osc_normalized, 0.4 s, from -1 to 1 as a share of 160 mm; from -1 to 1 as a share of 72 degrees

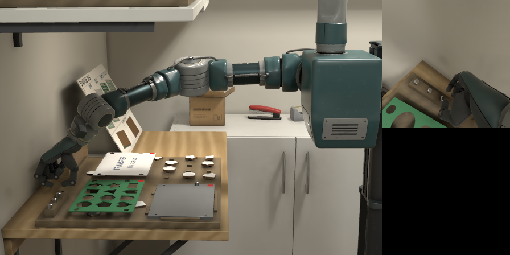R 736 57 60, -1 0 -100, 100 -1 -1, 10, tips 17 29 106, 18 65 108, 6 44 74, -10 41 66, -21 39 59. Base. Camera 332 1579 571, 4 -97 -23, -100 -4 -1

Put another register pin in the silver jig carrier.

[-0.001, -0.003, -0.013, 0.000, 0.000, 0.000, 0.78, 0.000, 0.000, 0.000, 0.000, 0.000, 0.000, 0.000, 0.000, 0.000, 0.000, 0.000, 0.000, 0.000, 0.000, 0.000, 0.000, 0.000, 0.000]
